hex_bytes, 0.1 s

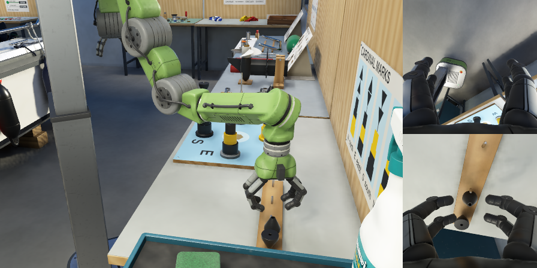R 168 524 755, 1 100 0, 100 -1 8, 50, tips 19 -33 132, 18 33 132, -18 33 131, -18 -32 132. L -434 341 1811, 0 100 0, 81 0 59, 126, tips 18 74 147, 18 -74 147, -18 -74 147, -18 74 147. Base. Camera 598, -1 40 92, 100 1 0

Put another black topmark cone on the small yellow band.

7D4804856800800800A478008228008007D37F48007D37F48008277F4800800800800800800000800800800800800800800800800800800800800800800
